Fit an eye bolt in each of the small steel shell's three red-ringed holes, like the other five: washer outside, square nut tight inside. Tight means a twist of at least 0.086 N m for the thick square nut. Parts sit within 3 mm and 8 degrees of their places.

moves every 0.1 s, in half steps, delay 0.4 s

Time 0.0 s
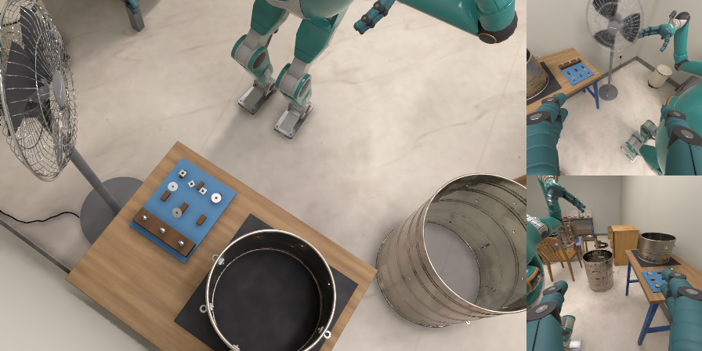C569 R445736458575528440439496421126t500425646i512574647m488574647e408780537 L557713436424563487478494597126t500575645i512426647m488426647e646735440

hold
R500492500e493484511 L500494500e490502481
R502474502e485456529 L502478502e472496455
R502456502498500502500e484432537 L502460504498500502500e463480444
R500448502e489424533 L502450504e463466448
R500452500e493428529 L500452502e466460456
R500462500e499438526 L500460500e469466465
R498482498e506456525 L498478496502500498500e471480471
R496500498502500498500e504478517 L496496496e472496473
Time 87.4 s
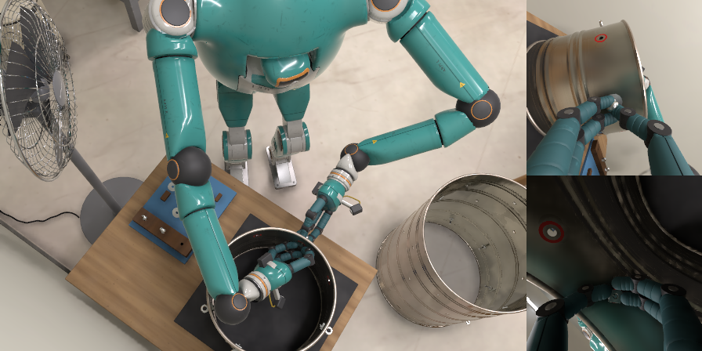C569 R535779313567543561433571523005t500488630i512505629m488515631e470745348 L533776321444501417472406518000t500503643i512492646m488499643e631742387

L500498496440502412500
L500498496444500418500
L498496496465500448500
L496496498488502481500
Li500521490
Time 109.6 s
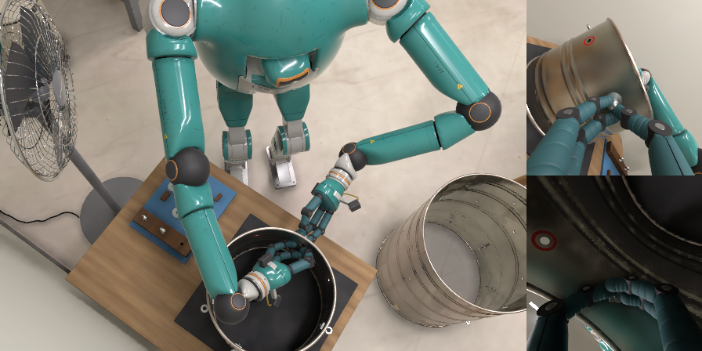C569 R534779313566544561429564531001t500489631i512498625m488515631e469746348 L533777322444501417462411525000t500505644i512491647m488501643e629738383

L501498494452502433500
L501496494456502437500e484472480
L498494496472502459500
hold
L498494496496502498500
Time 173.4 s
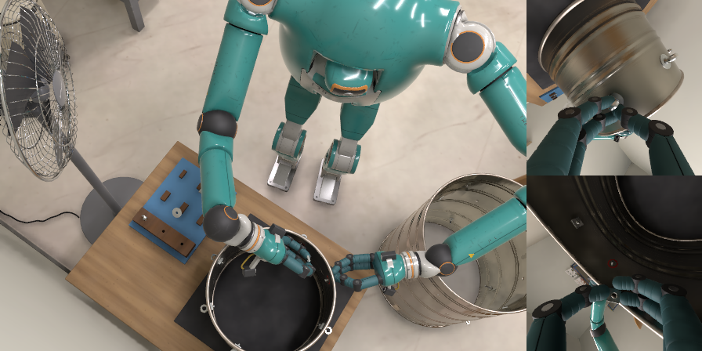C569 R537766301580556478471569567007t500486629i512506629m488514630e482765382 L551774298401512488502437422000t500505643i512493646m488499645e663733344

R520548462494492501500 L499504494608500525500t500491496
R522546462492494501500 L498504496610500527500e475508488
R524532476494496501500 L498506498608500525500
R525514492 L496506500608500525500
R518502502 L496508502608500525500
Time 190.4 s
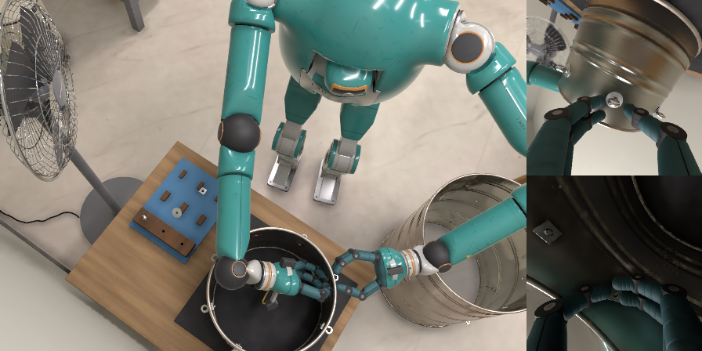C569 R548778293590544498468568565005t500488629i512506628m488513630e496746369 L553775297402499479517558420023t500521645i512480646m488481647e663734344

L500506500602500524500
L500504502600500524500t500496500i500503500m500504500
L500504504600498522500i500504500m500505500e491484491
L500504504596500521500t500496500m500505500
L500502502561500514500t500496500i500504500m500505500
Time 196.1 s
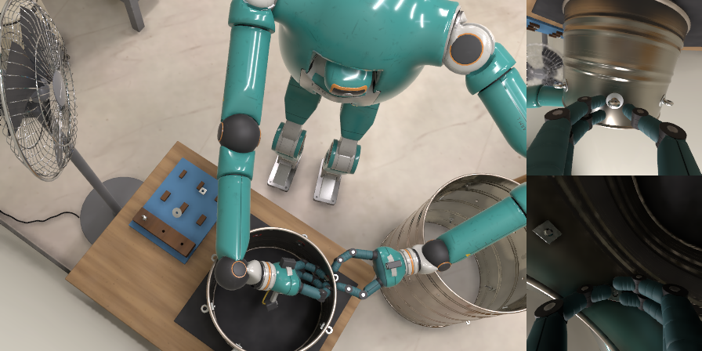C569 R548778293590544498468568565005t500488630i512507628m488513630e496747369 L553774297402499479520532407022t500520645i512480646m488481647e663736345

L500504500600500524500
L500506500602500524500
L500506500602500524500
L502506502602500524500t500497500i500504500m500504500e487484489
L502504504602498524500t500496500m500505500
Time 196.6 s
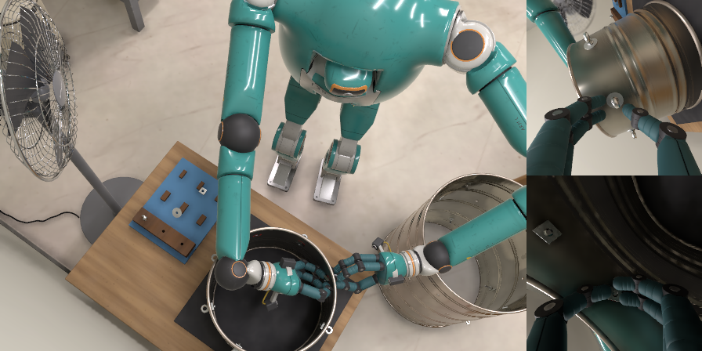C569 R548778293590544498468568565005t500488630i512507628m488513630e496746369 L553776296402500479505596474022t500520645i512481646m488481647e661731342

L500502504594498521500i500504500m500505500
L500500502559500514500t500496500i500504500m500505500
L500500500522500506500t500496500i500504500m500505500
Lt500496500i500504500m500505500
L500500500492500499500t500496500i500505500m500506499
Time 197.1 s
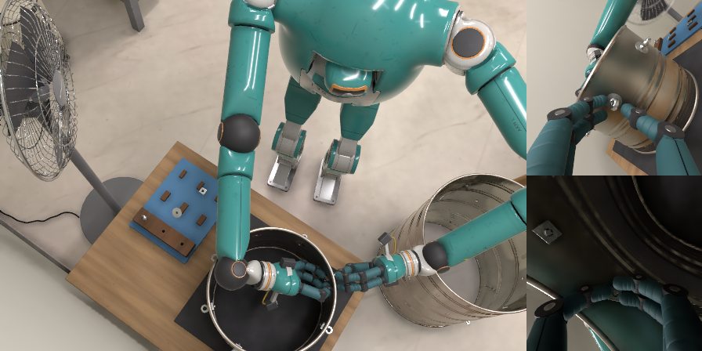C569 R548778293590544498468568565005t500488630i512507628m488513630e496746369 L553777297402500478487582556016t500517645i512483646m488484647e658728340

L498498500457502490500t500496500i500505500m500506499
L498498498420502480500t500501500i500505500m500505500e502506502
L498498496402500476500i500505500m500504500
L496496496398500476500t500499500i500502500m500500501
L498498498398500476500t500489496i500507497m500506497e507514507
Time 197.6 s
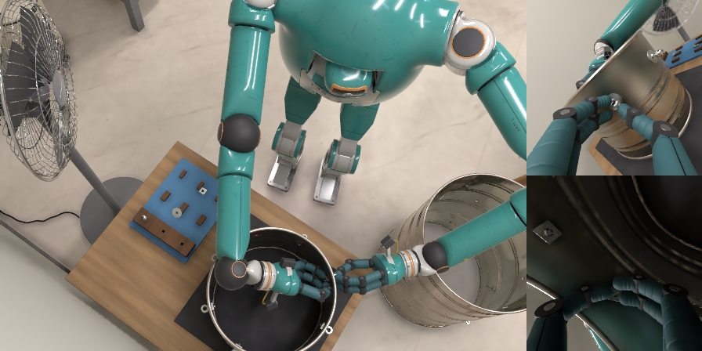C569 R548778293590544498468568565005t500488630i512507628m488513630e496746369 L553777297402499479487579560003t500512645i512490646m488492646e658728340

L500498500396500476500t500479490i500515492m500513493
L498496500396500476500t500474485i500523487m500518489
L500494500398500476500t500478487i500524487m500514492
L500494502398502476500t500482490i500522489m500511494e509512509
L502496502398500476500t500487493i500518491m500507496
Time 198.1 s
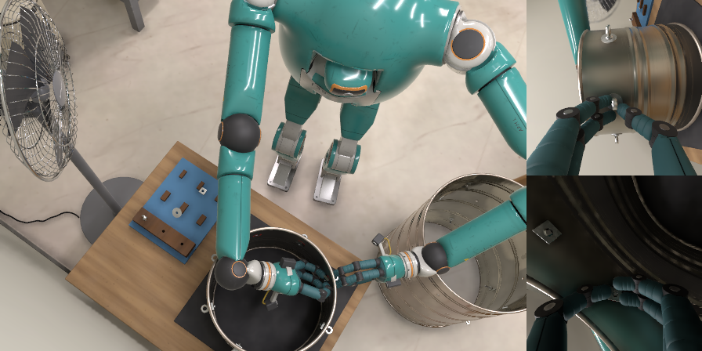C569 R548778293590544498468568565005t500488630i512507628m488513630e496746369 L552776296402499479506595470000t500509644i512490647m488499644e660732342

L502496502398500476500t500483490i500520490m500509495
L500496504396500476500t500480489m500511494
L500498504398500476500t500479488i500521489m500513493e509520513
L500500504398500476500t500480488
L500500504398500476500i500522489
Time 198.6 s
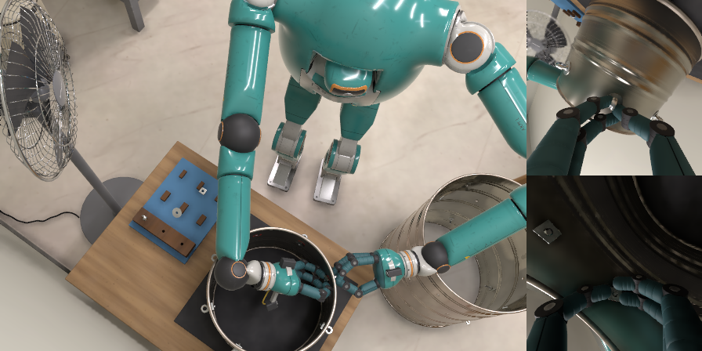C569 R548778293590544498468569565005t500488630i512507628m488513630e496746368 L552775297402499479519537409000t500506643i512491646m488501643e662735344

L500502504404500479500t500485491i500517492m500510495
L500500500439500486500t500495498i500506498m500503499
L500500498477498494500t500501500i500499500m500499500
Lt500502500i500498500m500498500
Lt500503499i500498499m500497499
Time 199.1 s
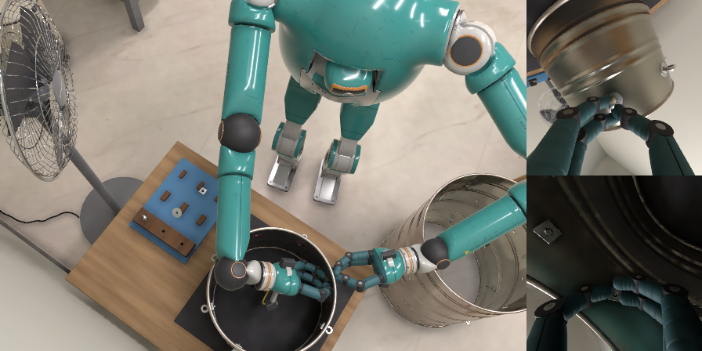C569 R548778293590544498468569565005t500488630i512507628m488513630e496745368 L552774298402499479517437424000t500505643i512491647m488501643e665744349

Lt500503500i500497500m500496500
Lt500510501i500492499m500485502
Lt500510502i500491500m500485503
Lt500509502i500491500m500487503
Lt500505501i500498500
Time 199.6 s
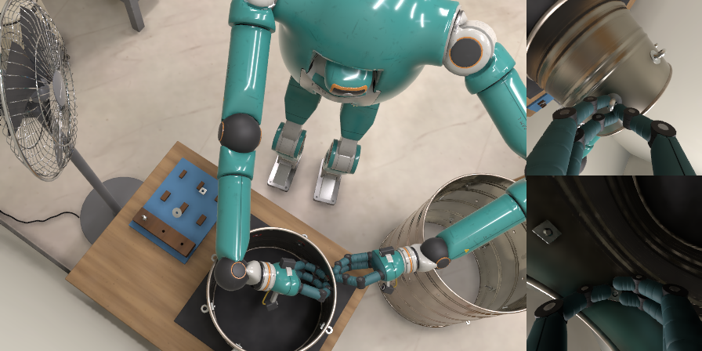C569 R548778293590544498468569565005t500488630i512507628m488513630e497745368 L552774298402500478515429431000t500508643i512487647m488498643e666745350

Lt500503501i500501500m500496501
hold
L502500502508500503500i500502500
L502500500543500510500e497482490
L502500498580500520500
L502498496596500523500
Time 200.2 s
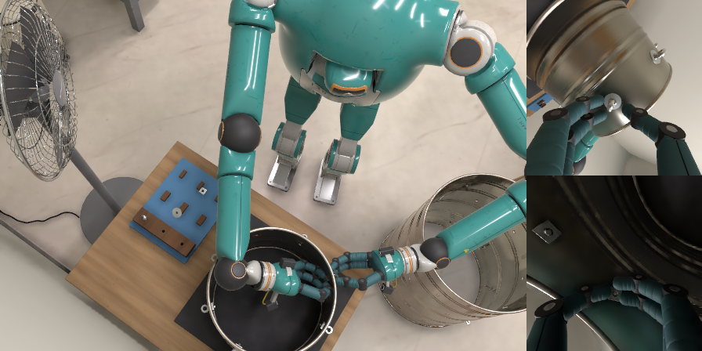C569 R548778293590544498468569565005t500488630i512507628m488513630e496745368 L552774298402500478516430431022t500519645i512479647m488482647e666745350

L504500496600500524500
L504498496602500524500e492468483
L504500496602500524500
L505502494602500524500
L502504496600500522500
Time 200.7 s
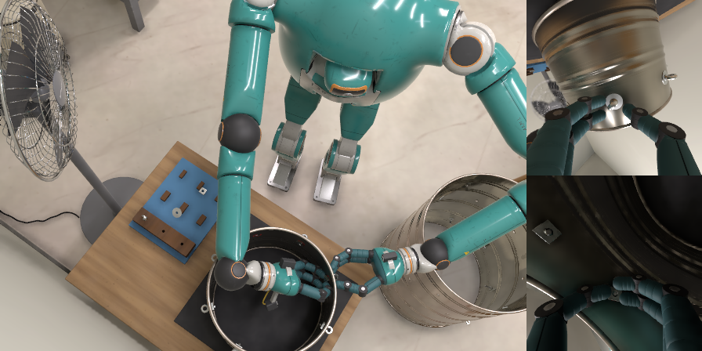C569 R548778293590544498468569565005t500488630i512507628m488514630e496745368 L552774298402499479521474406022t500520646i512480647m488481647e665740347

L502504498602500522500
L502504498602498524500e487478489
L502504500602498524500
L502504502602500524500
L502506502602500524500
